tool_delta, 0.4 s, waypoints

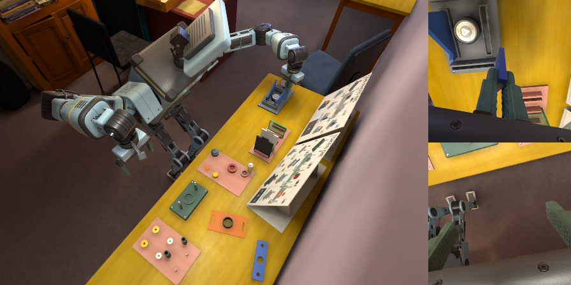R -283 779 453, 0 100 0, -58 0 -81, 110. L 382 948 992, 0 100 -1, 59 -1 -81, 8. Base. Camera 1112, -1 83 56, 100 1 0

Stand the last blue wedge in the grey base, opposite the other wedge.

R500500500 L549461535501501465493 B500500500
